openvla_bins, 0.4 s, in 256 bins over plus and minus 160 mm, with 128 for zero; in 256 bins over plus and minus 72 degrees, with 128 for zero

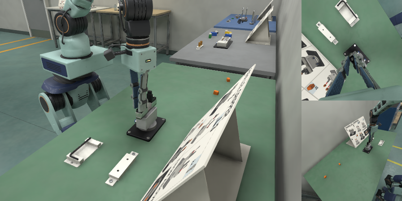R -36 9 681, 0 88 48, -60 -39 70, 18. Base. Camera 455, 0 -88 -48

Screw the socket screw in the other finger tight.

130 129 127 129 78 101 27 128 128 128
